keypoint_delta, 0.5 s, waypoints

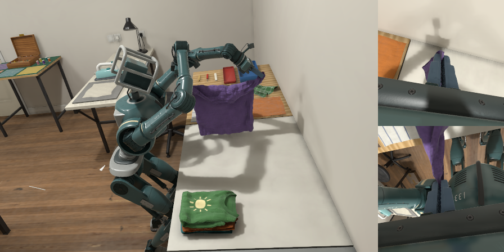R -136 588 1432, -21 93 29, -9 27 -96, 3. L 284 601 1419, 73 68 -5, -4 -3 -100, 4. Base. Camera 950, -7 51 86, 99 14 0

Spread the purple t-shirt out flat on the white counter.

R498449529508486532507495526 L507449539517480505517478496 B500500500
